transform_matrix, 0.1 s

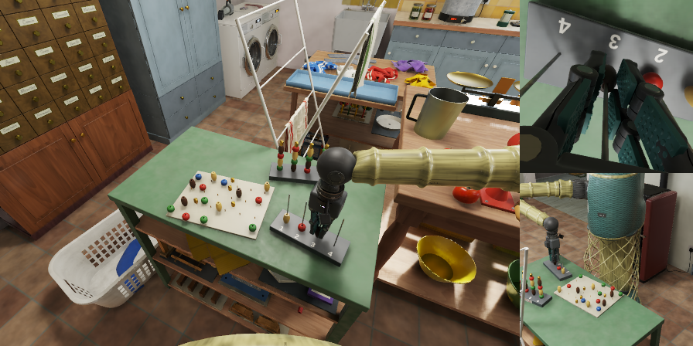R 559 -173 79, -1 0 -100, 54 84 -1, 14. Base. Head 0 43. Camera 134 -1 682, 74 0 -68, 0 -100 0
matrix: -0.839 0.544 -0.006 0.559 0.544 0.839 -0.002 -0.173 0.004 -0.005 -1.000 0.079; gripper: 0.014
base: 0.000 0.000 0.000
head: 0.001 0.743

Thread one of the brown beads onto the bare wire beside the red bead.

matrix: -0.843 0.539 0.001 0.559 0.538 0.843 -0.002 -0.174 -0.002 -0.001 -1.000 0.074; gripper: 0.033
